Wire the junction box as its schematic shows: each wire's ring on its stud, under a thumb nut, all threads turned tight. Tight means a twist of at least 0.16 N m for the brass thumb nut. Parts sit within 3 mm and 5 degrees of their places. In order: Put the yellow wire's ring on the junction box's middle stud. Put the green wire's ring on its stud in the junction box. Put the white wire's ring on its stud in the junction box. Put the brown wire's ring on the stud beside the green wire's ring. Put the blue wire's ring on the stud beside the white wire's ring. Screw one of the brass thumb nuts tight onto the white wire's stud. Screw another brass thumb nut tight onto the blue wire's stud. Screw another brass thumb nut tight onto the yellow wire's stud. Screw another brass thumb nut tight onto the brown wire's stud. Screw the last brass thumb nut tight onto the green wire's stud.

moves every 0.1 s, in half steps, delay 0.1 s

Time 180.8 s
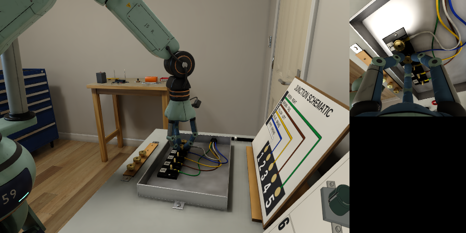C517 R503575411500600500520500402017t500484646i514509647m487509646e441454392

R499500502502612501500
R499500502500612500500
R499500502500610500500
R499500502500602500500
R499500502500566500500
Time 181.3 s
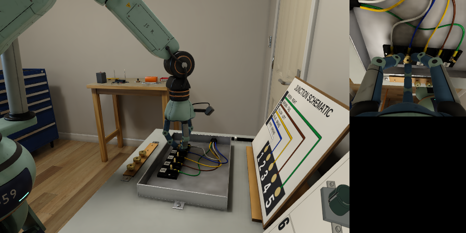C517 R502575411500600500427500432017t500483647i514509647m487508646e440454392

R499500502500526500500t500509495i488492493m509491494
Rt500508496i490493495m507492496
Rt500509496i488492494m508492495
Rt500507497i491494495m507494496
Rt500503499i497498499m503498499
Rt500499500i501501500m499501500
Rt500498500i502501500m498501500
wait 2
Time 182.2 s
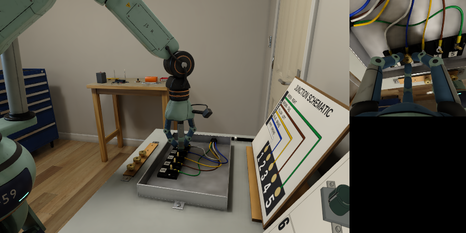C517 R502575411500600500414500448021t500481647i516510647m485509646e440454392

R500500500500492500500
R500494500500456500500
R500490500500416500500
R500492500500398500500
R500498500500394500500
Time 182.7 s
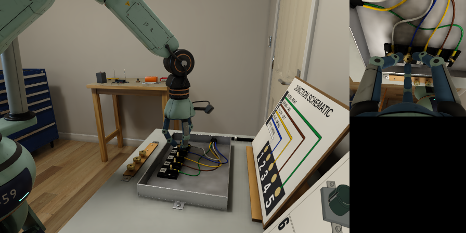C517 R502574411500600500443500418022t500481647i517510647m485509646e440454392

R500500500500392500500i500500499m499500500
R500500500500392500500
R500500500500394500500
R500502500500394500500m499501500
R500502500500392500500
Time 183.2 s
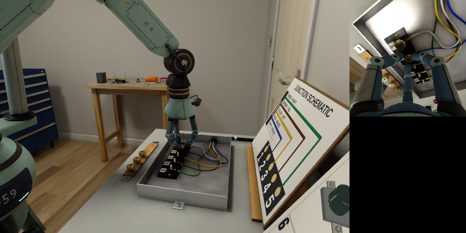C517 R502574412499600500537500407022t500481647i517510646m484509646e440453392

R501500498500392500500
R501498498500394500500
R500500500501394498500
R500500500501394498500
R500500500498396499500
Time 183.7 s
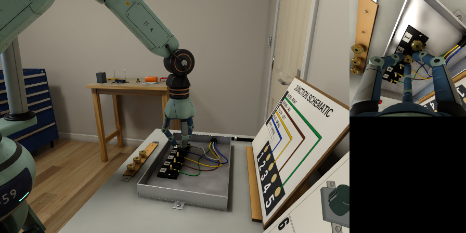C517 R502574411500600501598500482023t500481647i517510646m483510646e440453392

R500506500498396499500
R500510500500400500500
R500508500500438500500
R499504502500478500500i501500501m500500501
R499500502
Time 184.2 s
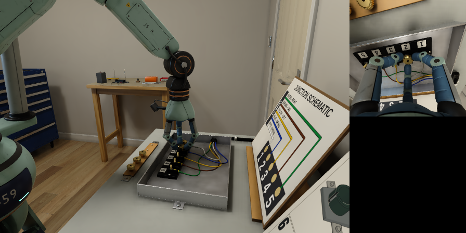C517 R502575411500600500584500555023t500481647i516510646m483510646e440454392

hold
Rt500505500i496498500m505497500
hold
Rt500505500i495497500m501499499
Rt500502499i498499499m504498498
Rt500506497i493496496m509494495
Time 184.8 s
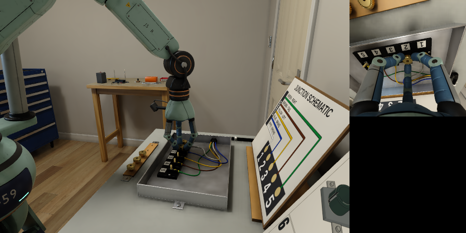C517 R502575411500600500583500555019t500484647i515508647m483510647e440454392

Rt500509495i489494493m514491493
R500500500500506500500
R500500500500540500500i490494495m513492494
R500500500500578500500m512492494
R500500500500596500500
R500500500500598500500t500509496i486498494m512489493
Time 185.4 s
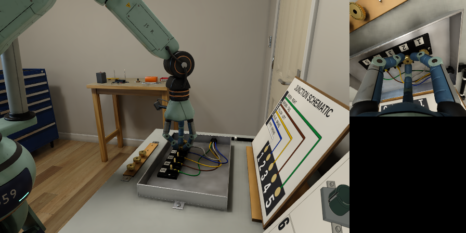C517 R502575411500600500596500528017t500484646i515505646m485511647e440454392

R500500500500598500500t500508496i488501495m511489493
R500500500500598500500i487501495
R498500499502598501500t500509496i486497494m513490493
R498500499502598501500t500510496i485495493m515490492
R498500499499600502500t500511495i484494492m517489491
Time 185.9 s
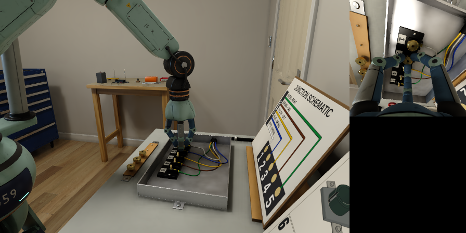C517 R503575412500600500581500441017t500485646i514508646m484509647e440454392

R498500499499594502500
R496500498500558500500m516488491
R496500498
hold
hold
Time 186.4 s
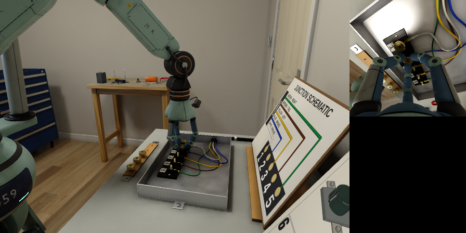C517 R503575412500600500531500405016t500485646i514507646m485509647e441454392

Rt500505497i491498496m508494496
Rt500499500i499500500m501500500
Rt500498500i502501500m498501500
Rt500497500i503502500m497502500
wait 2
R500496500m499500500
R500492500
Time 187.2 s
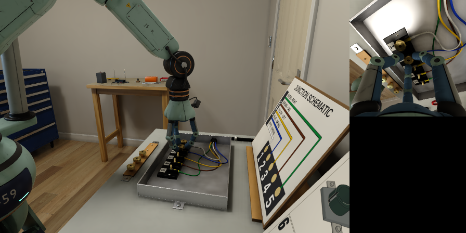C517 R502575411500600500531500405024t500481646i519509647m482511647e440454392

R503488499500496500500
R503484497500490500500t500499500i499500500
R510486496499468497500
R519492490497434492500i499501500m501499499
R525500486495420491500
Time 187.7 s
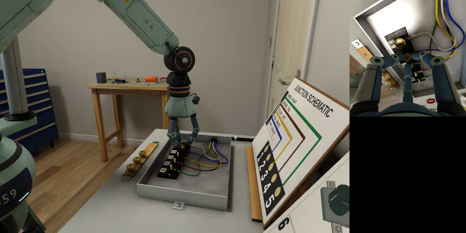C517 R504572411501600500542499409025t500481646i518509647m482511647e439453392

R522500487494426493500t500499500
R522500489493430495500
R520500489491432494500
R522502489491430494500
R524504488490424494500
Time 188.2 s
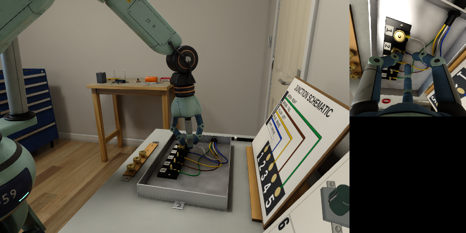C517 R510572408508600497590492457024t500480646i517510647m483510646e440454391

R520510489490432494500
R511518494494460498500
R505522498498484499500
R503524499
R501518503
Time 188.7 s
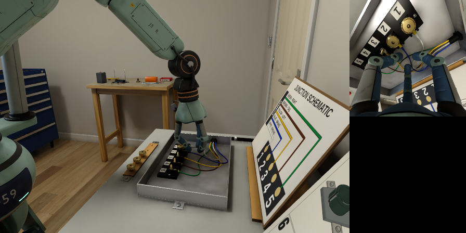C517 R514575405513599496599487503024t500480646i517510647m483510646e442456391

R500510504
R501504507
R503500510
R503500510
R501500507500498500500
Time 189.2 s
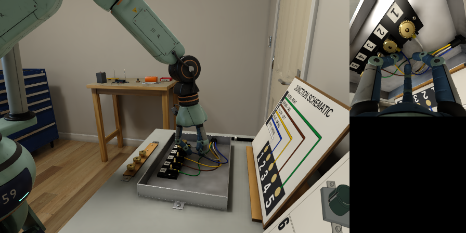C517 R514578407513599496599487503025t500479646i517510647m483510646e443458392

R500500504
hold
R501498498t500501501
R498494495
R499486493
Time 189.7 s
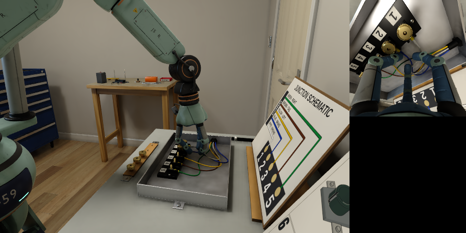C517 R515578408513599496599487504024t500480646i517510647m483510646e443458392

R499476493
R500478496t500499499
R498488499
hold
R500500500
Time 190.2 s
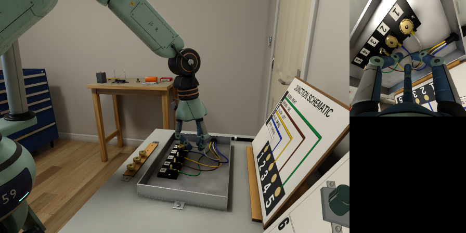C517 R514573406513599496599487504024t500480646i517510647m483510646e442455391

hold
R500498500500502500500
R497494501
R487492506500504504500
R471494512503508510500
R460496518506510513500
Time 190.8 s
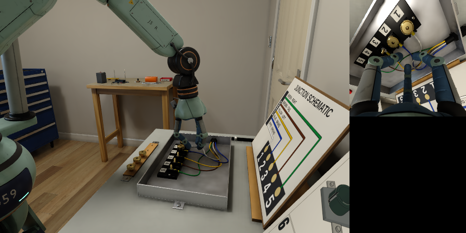C517 R513572407512599496599488502024t500479646i517510647m483510646e441455391

R453498520507510516500
R458500518505510515500
R477504510503506510500
R490510504
R497514501502502501500
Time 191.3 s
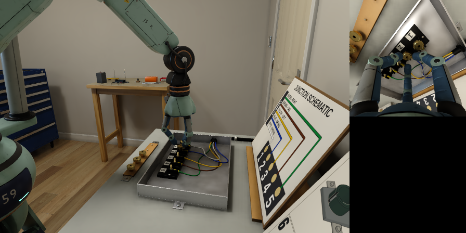C517 R503572411500600500600500493024t500479646i517510647m483510646e439453392

R500514500
R500510500
R501506498t500504500i496497500m504498500
R502504496
R502502496500520500500t500504500i497498500m504498500
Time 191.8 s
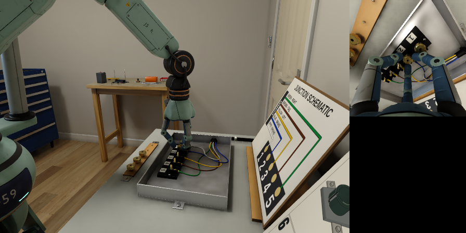C517 R502575411500600500600500493023t500480646i516510646m483510646e440454392

R499500497499554502500t500500501i499500500m500499500
R498502499499578502500t500505498i491496496m507496497
R498502499500586500500t500511495i483492491m513491492
R498500499500588500500t500514492i479490487m519489488
R496500498500590500500t500513493i479491488
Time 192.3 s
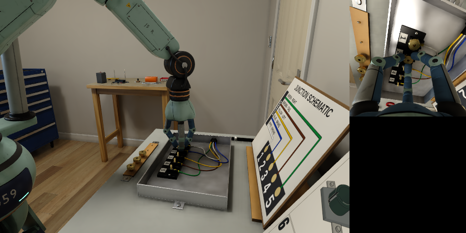C517 R502575411500600500584500445017t500484646i516506647m486509646e440454392

R496500498500590500500i478493488m516489489
R498498499500588500500i478495489m515487490
R497498501500588500500i477496489m514487490
R496498500500588500500
R496498500500590500500
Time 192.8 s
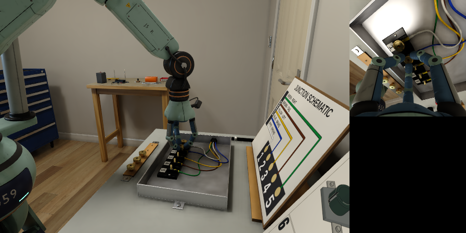C517 R502575411500600500517500401016t500485645i517504646m489510645e440454392

R497498501502590501500i476498488m513486490
R497498501502590501500i475500489m512485491
R497498501499590502500
R497498501499568502500i473502488m511483490
R497500501500534500500
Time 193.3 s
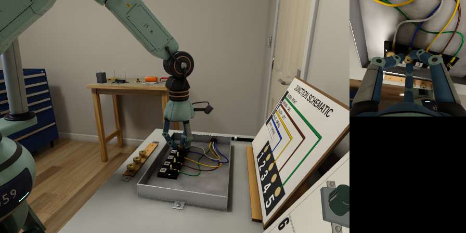C517 R502575412500600500439500420017t500484646i518503646m490510645e440454392

R498500499m510487492
R498500499500502500500
hold
hold
Rt500506497i487497495m505495497
Rt500501500i500499500m501500500
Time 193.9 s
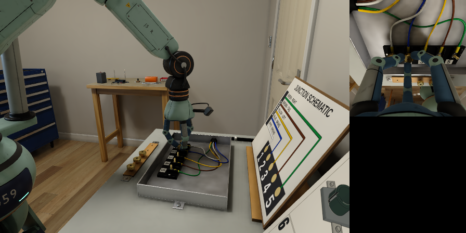C517 R502575412500600500428500431015t500484646i518506647m489506644e440454392

Rt500498500i502501500m498501500
Rt500498500
hold
hold
hold
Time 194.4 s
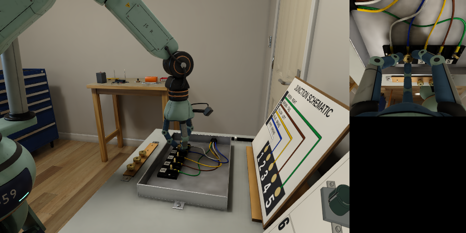C517 R502575412500600500428500431021t500481646i521507647m487507644e440454392

Rt500501499
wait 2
R500492500t500494500i503504500m493504501
R500484500t500492501i503505500m492505502
R498476499500494500500i502505500m492504502
R496474500500484500500t500494501i503505500m492504501
R493480501500468500500t500488500i510508499m487507500
R489488500500450500500i510507500m489507500
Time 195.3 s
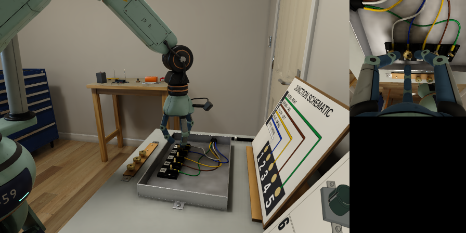C517 R501571412500600500432500427036t500473647i523512647m479512646e438451392

R486496498500430500500t500493500
R482498497500414500500i503502500
R479500498500406500500
R477500497500402500500
R479500498498400499500
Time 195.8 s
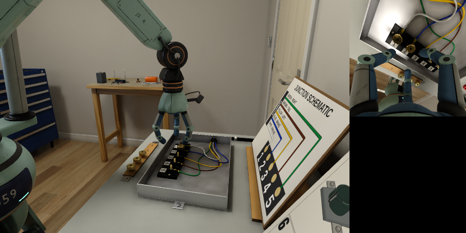C517 R497569411500600500493500400059t500462647i532519647m468519646e435448391

R479500498498400499500
R477500497500400500500
R477500497499400502500
R477500497499400502500
R479500498500400500500
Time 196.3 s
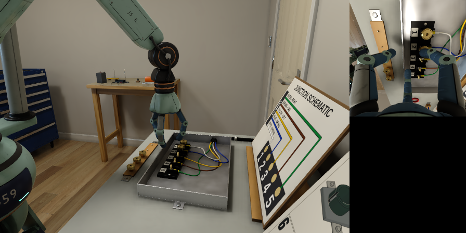C517 R491569411500600500576500435059t500462647i533519647m468519646e432445391

R479500498500400500500
R479500498500400500500
R477500497500398500500
R477500497500400500500
R479500498500400500500
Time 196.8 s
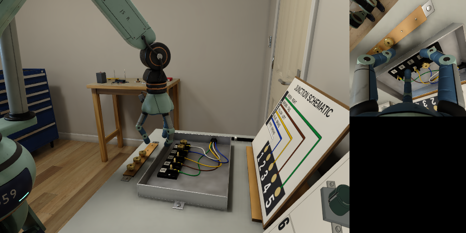C517 R485569410500600500597500523059t500462647i533519647m468519646e429442390

R479500498498400499500
R479500498498400499500
R477500499500400500500
R478500500500400500500
R479500498498400499500
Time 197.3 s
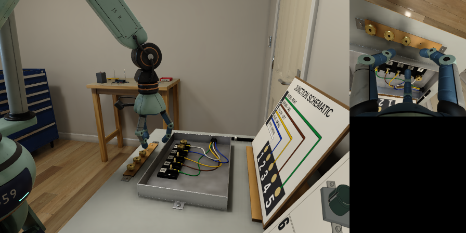C517 R480569409500600500548500588059t500462647i533519647m468519646e426440390

R479500498498400499500
R479502498499404502500
R481502499499416502500
R484504498500428500500t500506500i495497500m505497500
R488508497500448500500t500502500i498499500m501499500
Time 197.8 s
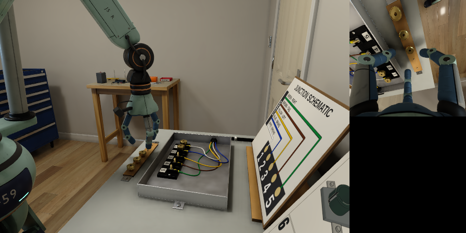C517 R474569409500600500454500589059t500462647i533519647m468519646e424438389

R492510499500464500500t500507498i491495498m508495498
R497508501500482500500t500505500i496498500m504498500
R500504500i496498500
R500502500t500503501i497498501m502499501
R500502500t500504500i497498500m503498500
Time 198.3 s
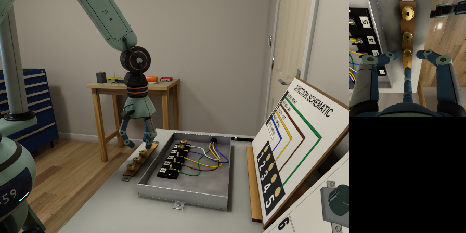C517 R472571409500600500430500571044t500470646i526515646m474515646e424438390

Rt500501500i499499500m501499500
Rt500507498i492496497m508495497
Rt500501500i499499500m502499500
Rt500504498i495497498m505497498
Rt500498501i502501501m497501501
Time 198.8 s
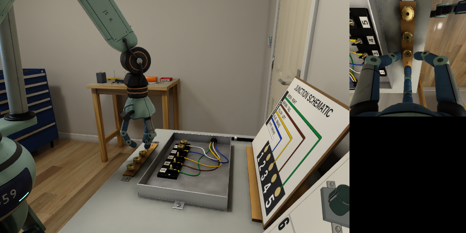C517 R472571409500600500430500572031t500476646i520512645m479512645e424438390

Ri502501501m499501501
Rm498501502
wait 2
R500504500
R500508500
R498516499
R498522499
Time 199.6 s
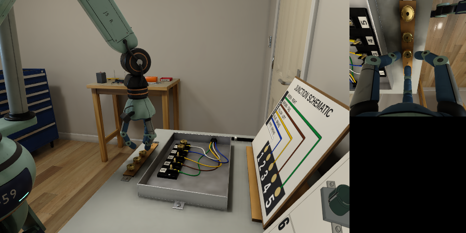C517 R472572409500600500430500572035t500474647i522513646m478513647e425439390

R500524500
R500522500
R500516500
R500510500
hold
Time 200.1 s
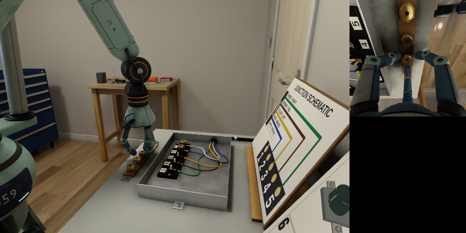C517 R472578409500600500430500572035t500474647i522513646m478513647e428442391

R500502500
Rt500505500i496498500m505497500
hold
Rt500505500i496498500m505497500
Rt500505500i496498500m505497500
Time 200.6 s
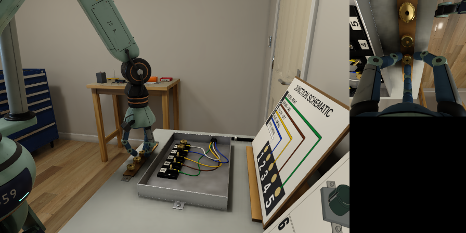C517 R472578409500600500430500572027t500479647i519511646m481511647e429442391

Rt500505500i496498500m505497500
Rt500505500i496498500m505497500
Rt500499500i496498500
R500500500t500503499i498498499m504498498
Rt500508496i492495495m510494494
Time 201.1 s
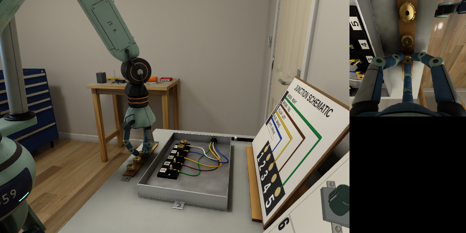C517 R472578409500600500430500572019t500482647i515509647m485508648e429442391

Rt500514494i486492492m516491491
Rm514492491
Rt500510496i489494495m511493494
hold
hold
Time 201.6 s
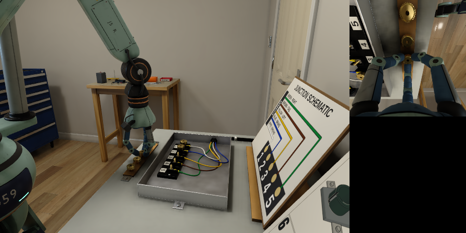C517 R472578409500600500430500572017t500483647i515509646m487508646e429442391

R500496500
R500488500
R500478500
R502470501500498500500
R512464496500490500500
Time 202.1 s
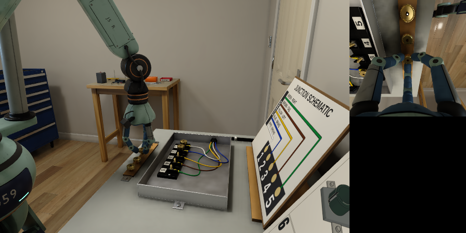C517 R472575409500600500430500572017t500483647i515509646m487508647e427441390

R529462492500476500500
R555464488500454500500
R578472482500436500500
R591484479498426499500t500510495i488493493
R591492477498424499500t500511494i486492492m513492492
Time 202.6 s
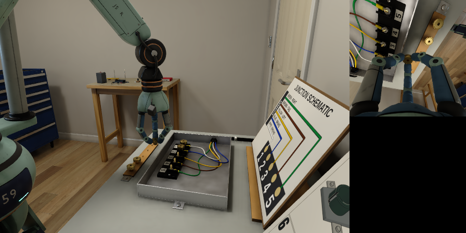C517 R486566406499600500408499540017t500483647i515509646m487508647e427440388

R575500481500438500500t500513493i485491491m515491491
R550504488501458498500
R526502495501478498500t500513494
R509500499501492498500t500511495i487492493m513492493
R500500500t500509496i489493494m511493494
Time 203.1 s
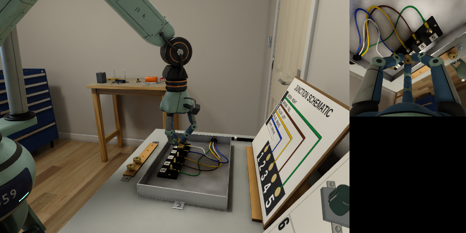C517 R500566402499600500400499499016t500484646i515509646m487508646e435447387

hold
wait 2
R500502500
hold
R500500500
hold
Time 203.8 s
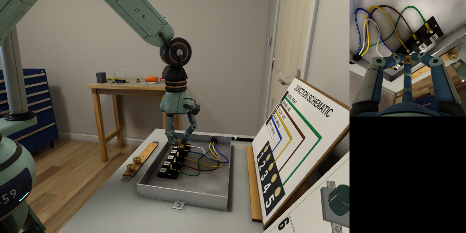C517 R500566402500600500400500499017t500483646i515509646m487507647e435447387

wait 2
R500502500
R500506500
R500512500
R500516500
R500518500
R500518500
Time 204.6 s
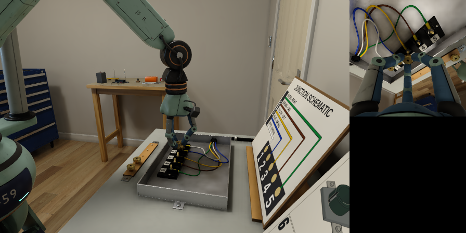C517 R500569402500600500400500499017t500483646i515509646m487507647e436449387

R500516500
R500512500
R500510500
R500510500
R500510500
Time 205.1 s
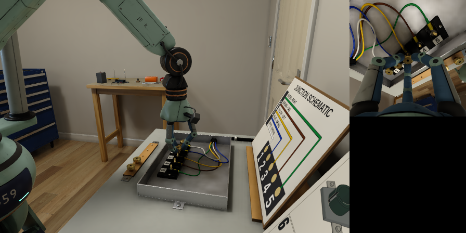C517 R500573402500600500400500499017t500483646i515509646m487507647e438450387

R500510500
hold
R500504500
hold
hold
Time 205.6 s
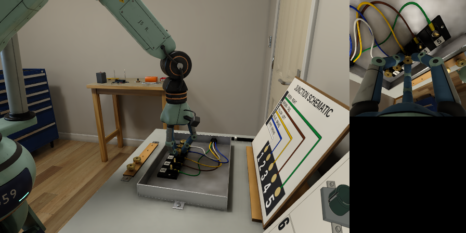C517 R500575402500600500400500499017t500483646i515509646m487508647e439452388

hold
R500500500500546500500i490492494m510493494
R500500500500592500500t500508497i491493495m510494495
R500500500500610500500
R501500498500610500500t500510496i489493494m510493494
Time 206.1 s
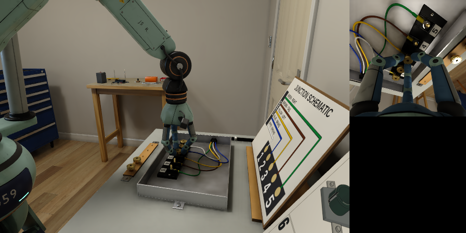C517 R500575402500600500409500541017t500483647i515508646m487508647e439452388

R501500498500612500500t500511495i488493494m511492494
R498500499502610501500i487493493
R498500499501612503500m510490494
R498500499499612502500
R498500499500612500500i489493494
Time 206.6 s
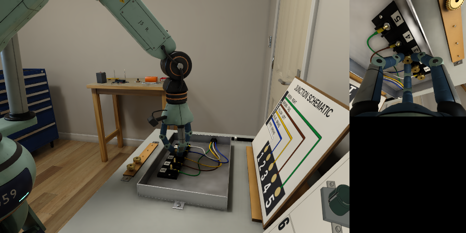C517 R500575402500600500488500599017t500483647i515508646m486507647e439452388

R497500501502612501500
R497500501502612501500
R497500501500612500500
R497500501500612500500
R497500501502612501500
